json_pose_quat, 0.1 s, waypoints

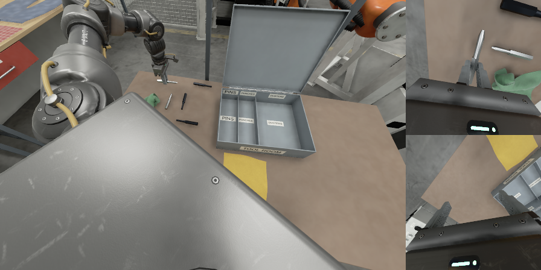R 408 -276 1212, 0 0 -100, 0 100 0, 110. L 446 654 886, 0 1 -100, -84 -55 0, 15. Base. Head 42 62. Camera 98 43 1456, 35 32 -88, 67 -74 0
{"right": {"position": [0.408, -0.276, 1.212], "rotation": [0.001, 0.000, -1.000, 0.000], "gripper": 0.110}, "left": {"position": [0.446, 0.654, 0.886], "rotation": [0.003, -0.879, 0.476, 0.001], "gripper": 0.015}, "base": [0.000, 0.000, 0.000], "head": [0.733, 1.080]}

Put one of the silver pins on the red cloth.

{"left": {"position": [0.418, 0.593, 0.891], "rotation": [0.000, -0.877, 0.480, 0.000], "gripper": 0.010}, "base": [0.000, 0.000, -0.001], "head": [0.720, 1.067]}
